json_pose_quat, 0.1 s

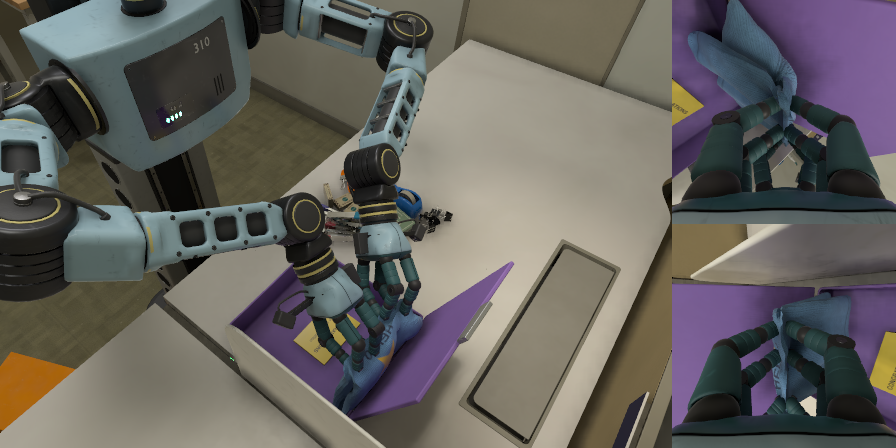R 585 -132 911, 68 -17 -71, -72 0 -69, 1, tips 18 -10 129, 19 7 128, -19 7 128, -19 -9 129. L 578 -47 916, 58 -53 -61, 72 0 69, 2, tips 20 10 128, 19 -8 129, -19 -7 128, -19 7 128. Base. Camera 745 -386 1563, -40 50 -77, 78 62 0
{"right": {"position": [0.585, -0.132, 0.911], "rotation": [0.205, -0.632, 0.676, -0.318], "gripper": 0.001, "thumb": [0.018, -0.010, 0.129], "index": [0.019, 0.007, 0.128], "middle": [-0.019, 0.007, 0.128], "ring": [-0.019, -0.009, 0.129]}, "left": {"position": [0.578, -0.047, 0.916], "rotation": [0.435, 0.704, 0.557, 0.071], "gripper": 0.002, "thumb": [0.020, 0.010, 0.128], "index": [0.019, -0.008, 0.129], "middle": [-0.019, -0.007, 0.128], "ring": [-0.019, 0.007, 0.128]}, "base": [0.000, 0.000, 0.000]}

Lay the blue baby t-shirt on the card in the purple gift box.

{"right": {"position": [0.572, -0.133, 0.905], "rotation": [0.197, -0.636, 0.678, -0.311], "gripper": 0.000, "thumb": [0.019, 0.014, 0.114], "index": [0.019, -0.026, 0.103], "middle": [-0.019, -0.026, 0.102], "ring": [-0.019, 0.025, 0.103]}, "left": {"position": [0.565, -0.046, 0.911], "rotation": [0.428, 0.705, 0.562, 0.063], "gripper": 0.000, "thumb": [0.019, -0.014, 0.114], "index": [0.019, 0.026, 0.103], "middle": [-0.019, 0.026, 0.102], "ring": [-0.019, -0.025, 0.103]}}
